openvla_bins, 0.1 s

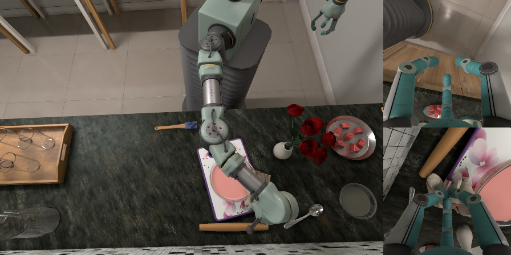R 258 315 809, 6 40 91, -23 -89 40, 2, tips 0 -6 147, 7 6 147, -9 6 145. L 626 -482 1038, 4 35 93, 66 -71 24, 35, tips 0 26 147, 22 -13 146, -22 -13 146. Base. Camera 1899, -4 -35 -93

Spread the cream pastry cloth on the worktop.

128 128 128 128 128 128 53 128 128 128 128 128 128 128 128 128 128 128 128 128 128 128 64 128 128 128 128 128 128 128 128 128 128 128 128
